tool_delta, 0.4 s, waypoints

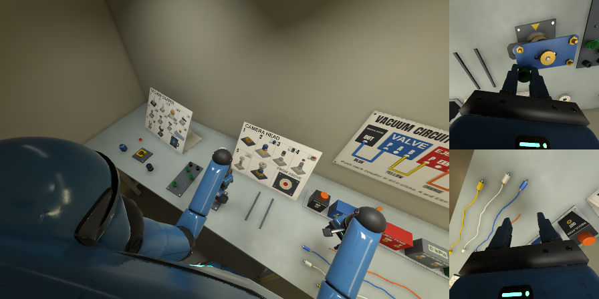R 427 753 168, 0 100 0, -32 0 95, 54. L -11 763 405, -1 100 2, -62 -2 78, 26. Base. Camera 916, 0 77 64, 100 0 0

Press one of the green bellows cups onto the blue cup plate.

R500500500 L500500500500500500513 B500500500
